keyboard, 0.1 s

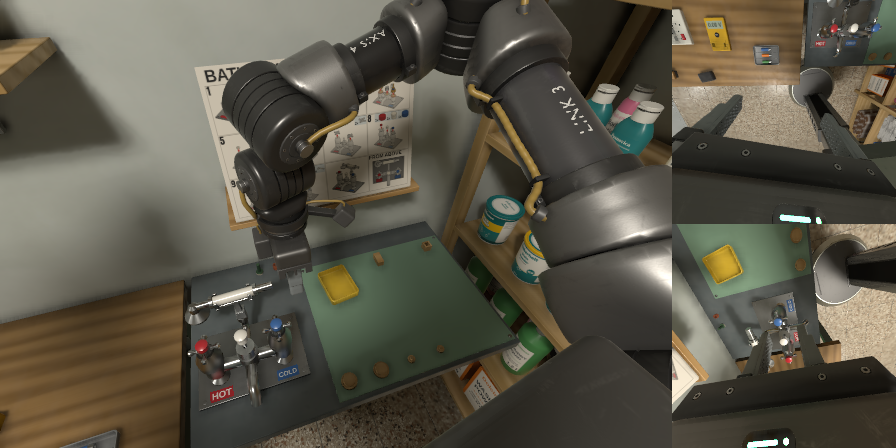R -71 418 317, 0 100 2, 31 2 -95, 36. L -401 230 104, 0 100 0, 100 0 7, 110. Base. Head -27 43. Camera 762, 0 69 73, 100 0 0

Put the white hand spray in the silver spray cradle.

R> d2 r1
